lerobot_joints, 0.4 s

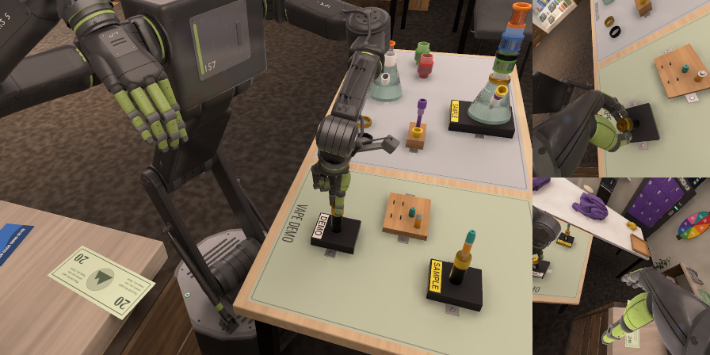R joints 118 85 -71 127 95 -98 43, 340 -338 428, 0 0 -100, 100 0 0, 96, tips 15 -12 123, 21 106 124, 4 106 125, -13 107 122, -28 104 102. L joints 86 -1 -106 70 100 -93 -158, 449 -17 100, 18 -20 -96, 65 -71 27, 26, tips 14 -25 125, 24 -65 125, 6 -66 125, -10 -43 56, -22 -42 51. Torso joints 468. Base. Camera 838 -587 738, -57 53 -63, 72 69 -7
{"right_j1.pos": 117.7, "right_j2.pos": 84.8, "right_j3.pos": -71.1, "right_j4.pos": 127.3, "right_j5.pos": 95.2, "right_j6.pos": -98.2, "right_j7.pos": 42.8, "right_grip.pos": 100, "right_thumb_x.pos": 14.9, "right_thumb_y.pos": -12.0, "right_thumb_z.pos": 123.1, "right_index_x.pos": 21.1, "right_index_y.pos": 105.6, "right_index_z.pos": 124.2, "right_middle_x.pos": 3.9, "right_middle_y.pos": 106.3, "right_middle_z.pos": 125.3, "right_ring_x.pos": -12.5, "right_ring_y.pos": 106.7, "right_ring_z.pos": 121.6, "right_little_x.pos": -28.1, "right_little_y.pos": 104.4, "right_little_z.pos": 102.2, "left_j1.pos": 86.2, "left_j2.pos": -0.6, "left_j3.pos": -106.3, "left_j4.pos": 69.6, "left_j5.pos": 100.3, "left_j6.pos": -93.1, "left_j7.pos": -158.1, "left_grip.pos": 27, "left_thumb_x.pos": 14.3, "left_thumb_y.pos": -24.9, "left_thumb_z.pos": 124.8, "left_index_x.pos": 24.3, "left_index_y.pos": -65.4, "left_index_z.pos": 125.2, "left_middle_x.pos": 6.4, "left_middle_y.pos": -65.6, "left_middle_z.pos": 124.8, "left_ring_x.pos": -10.1, "left_ring_y.pos": -43.2, "left_ring_z.pos": 55.7, "left_little_x.pos": -22.0, "left_little_y.pos": -42.0, "left_little_z.pos": 51.1, "t1.pos": 468.1, "forward.pos": 0.0, "left.pos": 0.0, "turn_left.pos": 0.0}

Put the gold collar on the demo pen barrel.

{"right_j1.pos": 118.0, "right_j2.pos": 84.4, "right_j3.pos": -70.8, "right_j4.pos": 127.0, "right_j5.pos": 95.5, "right_j6.pos": -98.7, "right_j7.pos": 42.9, "right_grip.pos": 100, "right_thumb_x.pos": 14.9, "right_thumb_y.pos": -12.0, "right_thumb_z.pos": 123.1, "right_index_x.pos": 21.1, "right_index_y.pos": 105.6, "right_index_z.pos": 124.3, "right_middle_x.pos": 3.9, "right_middle_y.pos": 106.3, "right_middle_z.pos": 125.3, "right_ring_x.pos": -12.6, "right_ring_y.pos": 106.7, "right_ring_z.pos": 121.6, "right_little_x.pos": -28.1, "right_little_y.pos": 104.3, "right_little_z.pos": 102.2, "left_j1.pos": 84.3, "left_j2.pos": 3.3, "left_j3.pos": -102.6, "left_j4.pos": 67.7, "left_j5.pos": 108.2, "left_j6.pos": -85.4, "left_j7.pos": -119.3, "left_grip.pos": 33, "left_thumb_x.pos": 14.6, "left_thumb_y.pos": -21.8, "left_thumb_z.pos": 124.8, "left_index_x.pos": 24.2, "left_index_y.pos": -68.3, "left_index_z.pos": 125.2, "left_middle_x.pos": 6.4, "left_middle_y.pos": -68.4, "left_middle_z.pos": 124.8, "left_ring_x.pos": -10.4, "left_ring_y.pos": -42.6, "left_ring_z.pos": 55.8, "left_little_x.pos": -21.5, "left_little_y.pos": -41.6, "left_little_z.pos": 51.2, "t1.pos": 465.3, "forward.pos": 0.0, "left.pos": -0.1, "turn_left.pos": 0.0}
